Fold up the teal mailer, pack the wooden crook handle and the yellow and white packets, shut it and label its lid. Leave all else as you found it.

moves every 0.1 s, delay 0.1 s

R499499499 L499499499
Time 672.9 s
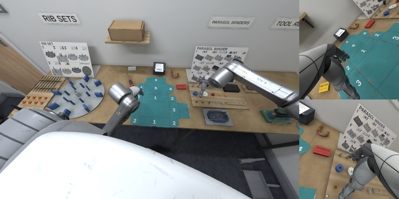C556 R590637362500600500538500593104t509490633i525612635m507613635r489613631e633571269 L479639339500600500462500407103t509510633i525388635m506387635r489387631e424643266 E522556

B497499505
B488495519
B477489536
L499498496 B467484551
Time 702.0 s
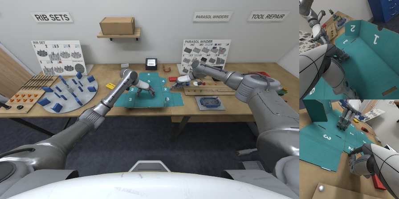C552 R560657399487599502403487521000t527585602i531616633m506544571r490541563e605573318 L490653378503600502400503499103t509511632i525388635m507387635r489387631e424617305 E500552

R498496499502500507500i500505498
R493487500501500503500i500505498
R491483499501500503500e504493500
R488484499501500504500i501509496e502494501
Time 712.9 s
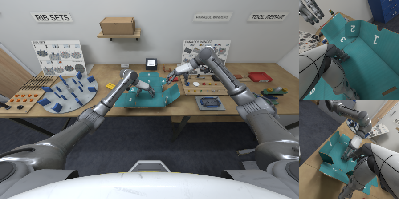C552 R546617375496600500400496508104t509490633i525613635m506613635r489613632e613593303 L490653378504600501400504499103t509510632i525388635m506387636r489387631e424617305 E500552

R473499494500496499500 L492460498t500500501m501502500
R467499492500496499500 L489449496t499503500m499495498e493487511
R461500491501496499500 L479452490t499503500m499494498
R458501493501497499500 L468461485499500501500
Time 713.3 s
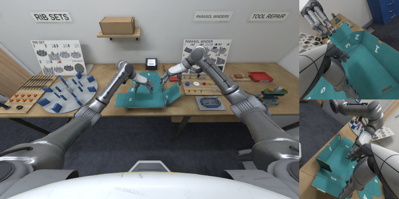C552 R533617372498600500400498502104t509490633i525613635m506613635r489613632e608593306 L486636376503600501400503499103t509509633i525388635m507390636r489387631e421613306 E500552

R455504495500498499500 L458474480499500502500t500501500
R455506496 L452485476499500502500
R457511498 L451490474499500502500
R462518498 L453491474499500503500e456493481
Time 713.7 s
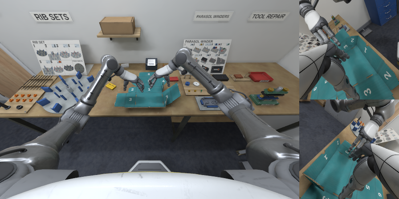C552 R514619370499600500400499499104t509490633i525613635m506613635r489613632e597595312 L468626367500600501400500499103t509510633i525388635m507388636r489387631e408612302 E500552

R473529498 L459492477e459489483
R484538498 L466494481499500502500
R494541499 L476495486
R500541499 L484497490
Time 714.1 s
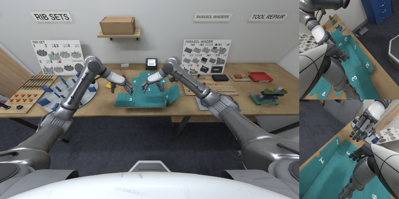C552 R504633370499600499400499499104t509490633i525613635m506613635r489613632e588601312 L452623359497600501400497499103t509510633i525388635m507388636r489387631e392610294 E500552

R502535499 L492498495499500501500
R501529499
R501523499
R501518499
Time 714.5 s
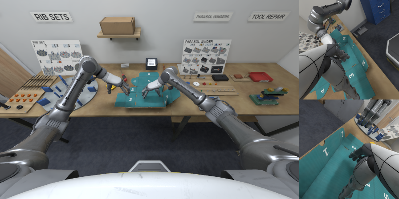C552 R504648370499600500400499499104t509490633i525613635m506613635r489613632e586607308 L448622357497600500400497499103t509510633i525388635m507388636r489387631e388609292 E500552

R500514499
R500512499
R501511499500500501500
R502513498500500501500m500500501
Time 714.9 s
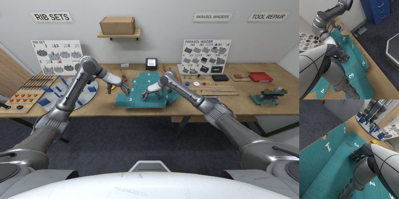C552 R504653371498600500400498499104t509490633i525613635m507613634r489613632e585609307 L448622357496600500400496499103t509510633i525388635m507388636r489387631e388609292 E500552

hold
R502513499
Rm500501502
hold
Rt500503501m499502502
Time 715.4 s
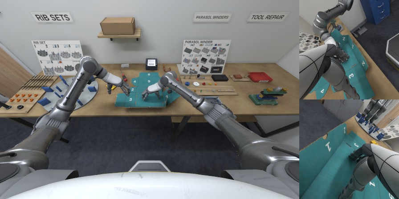C552 R503653372497600502400497499104t509488632i525613635m507611634r489613632e585610307 L448623358497600500400497499103t509510633i525388635m507388636r489387631e388609293 E500552

hold
Rt500504501m499503502 Lt500496501i500497499m500499500
Lt504475505i501486494m500490499r500497499
Lt510437501i503471483m499476494r498485495
Lt517408481i503465475m499460484r495472488
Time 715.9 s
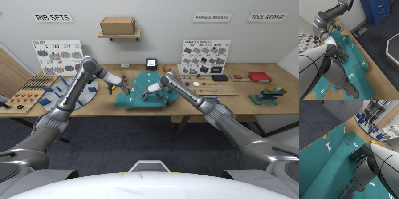C552 R503653372496600502400496499104t509488632i525613635m507612635r489613632e585610307 L448622358496600500400496499099t511495637i526378631m507381635r489385631e388609293 E500552

Rt501504501m498503501 Lt517416467i503470474m498465482r494466479
Li502482482m499477485r495479485
Rt501505502m498504501 Li501494493m499488489r497489491
Li500502502m500495496
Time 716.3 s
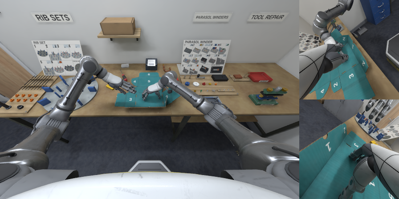C552 R503653372496600502400496499104t509488632i525613635m507612635r489613632e585610307 L448622358496600500400496499043t529402608i529344604m505340615r482350611e388609293 E500552

Rt501506502 Lt500502501i501510510m500519513r500510508
Lt499507500i502519517m500582521r503556522
Lt498512498i503523518m501614481r507601496
Rm498504501 Lt498511497i501524515m501588440r507593450
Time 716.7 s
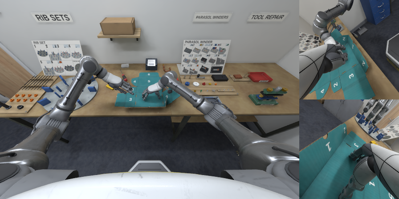C552 R504653372496600502400496499104t509489633i525613635m507612635r489613632e585610307 L448622358496600500400496499009t529403606i531359618m505395636r484386630e388609293 E500552

Lt498509500i500517509m501536443r502551437
Lt499505500i500510505r501510458
Rt501506501 Lt500502499i500504502m500500494
Rm497504501 Lt500501499r500499494
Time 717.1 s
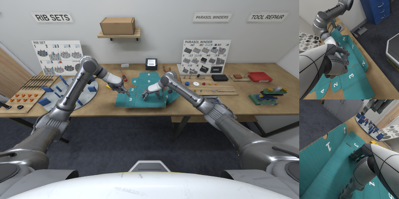C552 R504653372496600502400496499104t509489633i525613635m507612635r489613632e585610307 L448622358496600500400496499000t527413603i531380631m506457575r489460567e388609293 E500552

L498503493t500502501
L495508481t500501500m500500497
Rt501507502 L491516469
Rt501508502 L488525461
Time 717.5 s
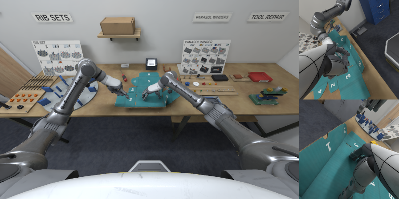C552 R504653372496600501400496499104t509489632i525613635m507613635r489613632e585610307 L447625352496600500400496499000t527414602i531381631m505457574r489459563e386611290 E500552

L490536468t500501500m501500497
Rt501507501 L496546487e503520471
Rt501506501 L500546502e511517485
Rt501505501 L503537509
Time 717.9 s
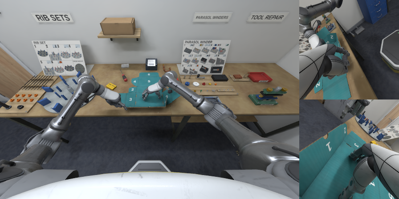C552 R504653372496600502400496499104t509489632i525613635m506613635r489613632e585610308 L444642342497600500400497499000t527414602i531381631m506457572r489459563e383619274 E500552

L500519514m500500497
L495499518
L495486523
Rm497503500 L500482526
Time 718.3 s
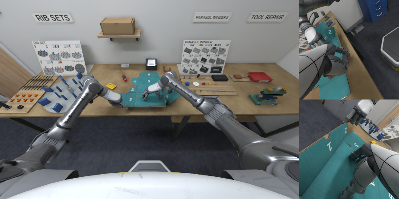C552 R504653372497600502400497499104t509489632i525613635m507613635r489613632e585610308 L443647349497600500400497499000t527415602i531381631m506456571r489459563e385620275 E500552

L508482525
L516485522
L523489517
L528492511i499499499
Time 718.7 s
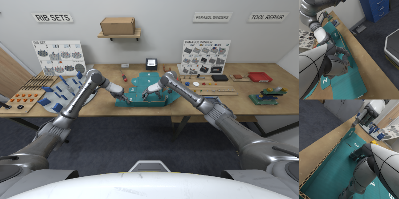C552 R504653372497600501400497499104t509489632i525613635m506613635r489613632e585610308 L447640358496600500400496499000t527415602i532383632m506456571r489459563e389616286 E500552

L529496504i498497499
L529501498i497494498e517509504
L528505492
Rm498504502 L524509488i500479494
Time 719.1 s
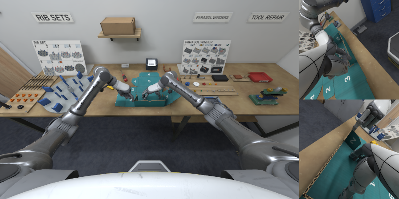C552 R504653372497600501400497499104t509488632i525613635m506612635r489613632e586610308 L458639359496600500400496499000t527415602i529401636m506456571r489459563e396616292 E500552

L519510487i500482494
L512509488i501490495
L504500495
L495484505i502495498
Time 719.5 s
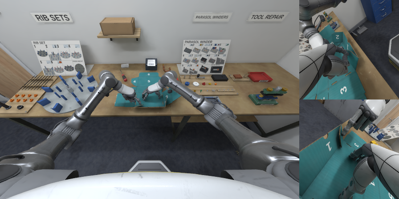C552 R504653372497600502400497499104t509490632i525613635m507613636r489613632e585610308 L465642354496600500400496499000t527415602i529377629m506456571r489459563e398620289 E500552

L490472506i502500500
Rm497502501 L490467497i501502501
L495473486500496500500i500506503
L503488479500490500500i500506503
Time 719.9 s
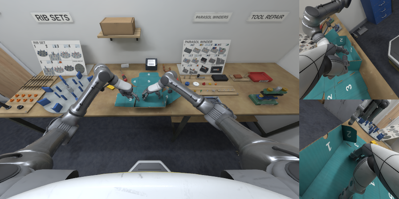C552 R504653372497600501400497499104t509490632i525613635m507613636r489613632e585610308 L462630354496600500400496498000t527415602i531376628m506456571r489459563e396616292 E500552

L510500472499483500500e503520476
L515504464499477500500e508527467
Rm497502500 L516511461500475500500e510529461
L514522463500477500500e512530456
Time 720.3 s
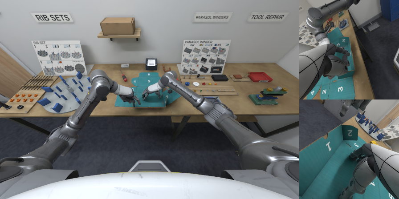C552 R504653372496600501400497499104t509489632i525613635m506613636r489613632e585610308 L466630340496600499405496470000t527415602i531381631m506456571r489459563e396623282 E500552

L510532474500483500500
L505538491
L501531506
L499512519
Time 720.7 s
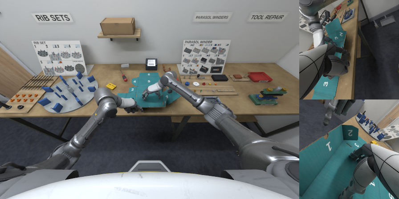C552 R504653372497600502400497499104t509489632i525613635m506613635r489613632e585610308 L470644332497600498413496452000t527415602i531381631m506456571r489459563e400634266 E500552

L499498525
L499493527
Rm498501502 L500493527
L500494525
